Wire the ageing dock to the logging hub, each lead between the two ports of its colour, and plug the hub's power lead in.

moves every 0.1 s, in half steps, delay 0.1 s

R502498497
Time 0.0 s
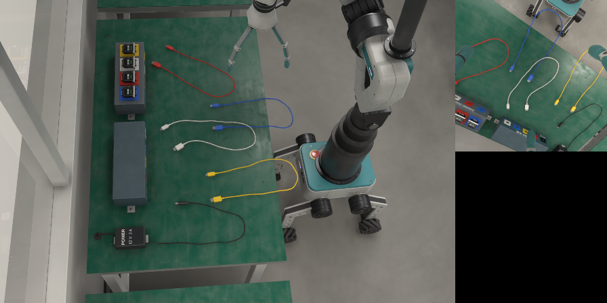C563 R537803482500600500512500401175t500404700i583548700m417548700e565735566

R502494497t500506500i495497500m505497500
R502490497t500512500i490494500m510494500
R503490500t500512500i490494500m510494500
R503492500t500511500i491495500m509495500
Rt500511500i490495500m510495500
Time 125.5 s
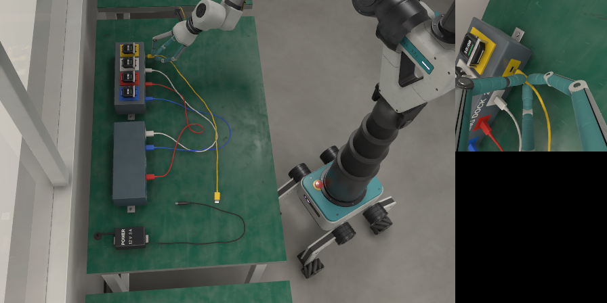C563 R458877534438579501579562506006t500485698i505497701m493498701e562764576

R494496498
Rt500502499m518496493
Rt500503499i481495493m520495493
Rt500504499i480494492m521494492
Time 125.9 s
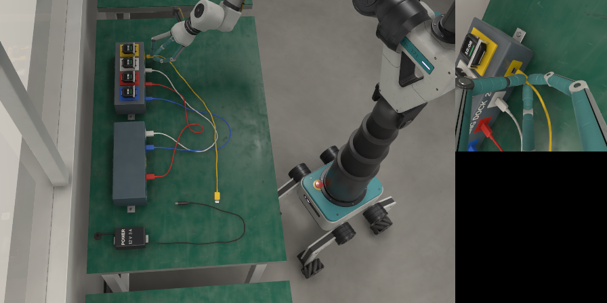C563 R457878534438579501579561506005t500486697i505498701m493499701e562765576

Rt500504499i479493491m522493492
Rt500504499
hold
R503496500
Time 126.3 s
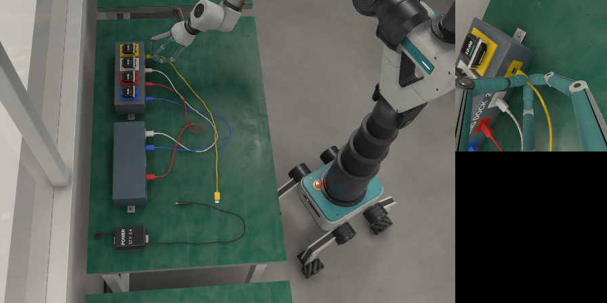C563 R457878534438579501579561506004t500487697i505498701m493499701e561765576

R507496501
R507494501
R506492502m522493491
R500492500t500504499
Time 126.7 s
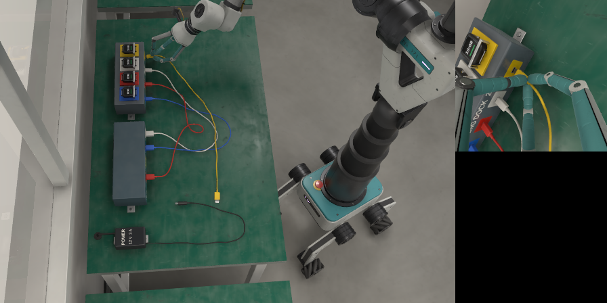C563 R458877534438579501579562506005t500487697i505497701m493498701e562765576

R496492499
hold
R496496499
hold
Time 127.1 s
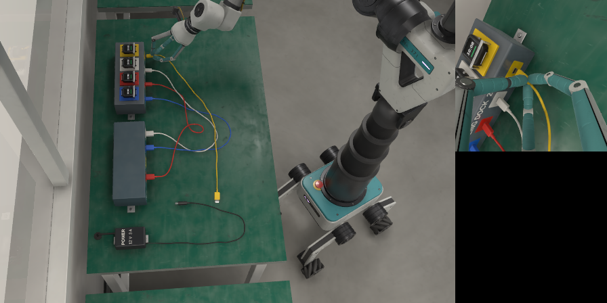C563 R457877534438579501579561506004t500487697i505498701m493498701e562765576

hold
hold
R503496500
R507496501
R507494501
